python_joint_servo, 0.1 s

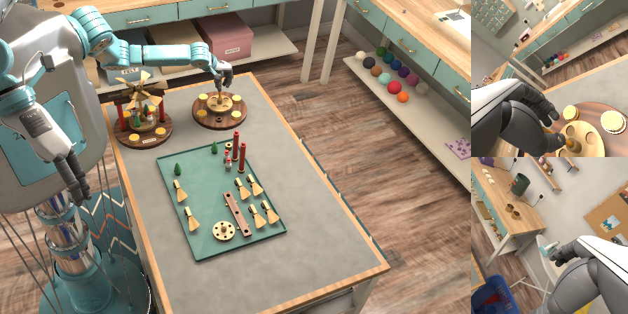R joints 112 29 -68 102 78 -109 73, 439 -115 615, 0 0 -100, 100 -8 0, 96, tips 15 -12 123, 21 106 124, 4 106 125. L joints -35 26 56 92 13 -63 52, 75 725 138, 0 4 -100, 2 -100 -4, 20, tips 15 -29 124, 24 -64 125, 6 -65 125. Torso joints 558. Base. Camera 966 -324 1208, -42 54 -73, 76 65 4
right.servo_j([1.950, 0.502, -1.193, 1.781, 1.355, -1.899, 1.266])
right.gripper.move(0.096)
right.move_thumb(0.015, -0.012, 0.123)
right.move_index(0.021, 0.106, 0.124)
right.move_middle(0.004, 0.106, 0.125)
left.servo_j([-0.613, 0.461, 0.980, 1.607, 0.234, -1.101, 0.904])
left.gripper.move(0.020)
left.move_thumb(0.015, -0.029, 0.124)
left.move_index(0.024, -0.064, 0.125)
left.move_middle(0.006, -0.065, 0.125)
torso.move(0.558)
base.move(0.000, 0.000, 0.000)

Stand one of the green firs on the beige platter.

left.servo_j([-0.528, 0.533, 0.938, 1.585, 0.202, -1.182, 0.932])
left.gripper.move(0.034)
left.move_thumb(0.015, -0.023, 0.124)
left.move_index(0.024, -0.072, 0.125)
left.move_middle(0.006, -0.072, 0.125)
